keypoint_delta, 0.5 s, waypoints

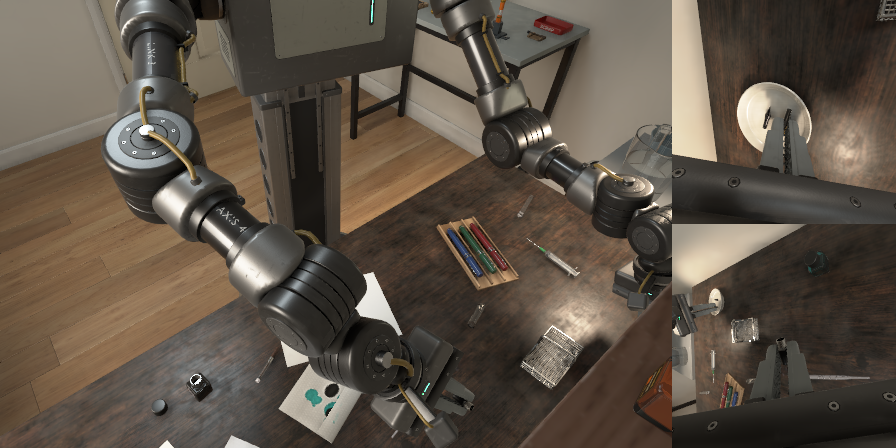R 158 570 248, 67 73 7, -52 54 -66, 9. L 534 681 408, 21 94 -27, -47 34 81, 4. Base. Camera 707, 0 71 71, 100 0 0

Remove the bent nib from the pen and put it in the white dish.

R500500500495505494505495506 L500502500501498496497501503 B500500500
